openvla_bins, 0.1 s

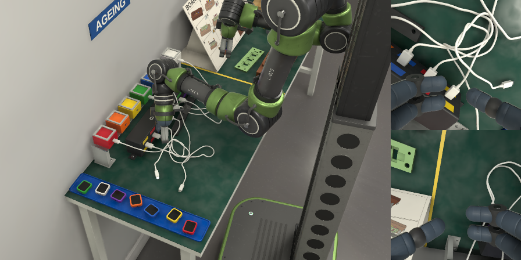R 111 -288 1852, -8 69 72, -12 71 -69, 22, tips 0 -20 130, 12 19 131, -12 19 131. L -109 15 1650, -9 63 77, 14 78 -61, 20, tips 0 20 129, 12 -18 131, -12 -18 131. Base. Camera 1292, 0 -69 -72

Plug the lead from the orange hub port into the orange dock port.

128 128 128 128 128 128 44 128 128 128 128 128 128 128 128 128 126 136 121 139 105 107 41 128 128 128 128 128 128 128 128 128 128 128 128
